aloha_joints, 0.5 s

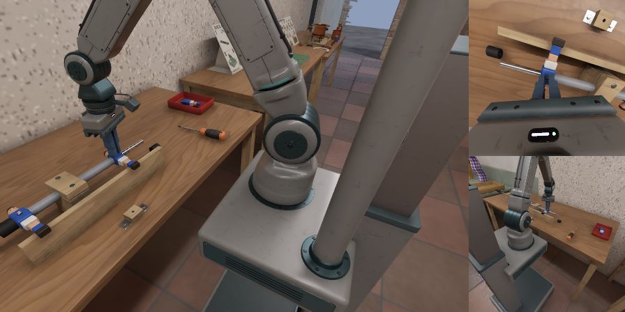R joints -13 24 3 114 -2 42 -4, 497 124 96, 1 0 -100, -36 93 0, 7. Torso joints 493. Base. Camera -29 470 490, 35 -73 -59, -89 -45 3
[-0.230, 0.425, 0.055, 1.985, -0.032, 0.727, -0.061, 0.07, 0.493, 0.000, 0.000, 0.000]

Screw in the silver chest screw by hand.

[-0.453, 0.436, -0.215, 1.983, 0.128, 0.731, 0.939, 0.04, 0.493, 0.000, 0.000, 0.000]
